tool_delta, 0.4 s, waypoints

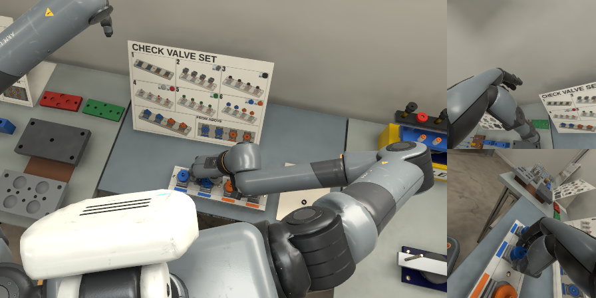R -53 983 348, -1 100 0, -98 -1 22, 26, tips 17 23 123, 25 65 125, 6 66 124, -14 43 57. L -242 525 560, 0 100 0, 21 0 -98, 96, tips 17 13 122, 29 -106 123, 6 -107 125, -18 -107 121. Camera 1032, 0 91 42, 100 0 0

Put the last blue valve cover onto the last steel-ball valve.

R500499509501501500485t505538485i498481493m500483493r500500500 L499497501500500500500
